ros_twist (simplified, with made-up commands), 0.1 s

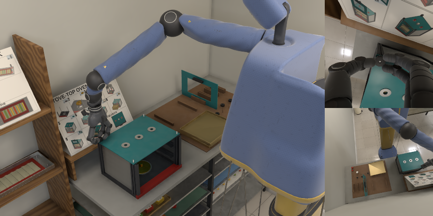R 782 305 225, -1 -1 -100, 24 -97 1, 15, tips 0 -19 158, 15 19 160, -15 19 160. Base. Camera -581 1253 1440, 59 -60 -54, -72 -69 -2

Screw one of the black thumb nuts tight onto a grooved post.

twist: {linear: {x: 0.005, y: 0.002, z: 0.000}, angular: {x: -0.01, y: 0.00, z: -2.11}}
gripper: {position: 0.000}
thumb: {thumb_x: 0.000, thumb_y: 0.000, thumb_z: 0.000}
index: {index_x: 0.000, index_y: 0.000, index_z: 0.000}
middle: {middle_x: 0.000, middle_y: 0.000, middle_z: 0.000}
cmd_vel: {linear: {x: 0.000, y: 0.000}, angular: {z: 0.00}}
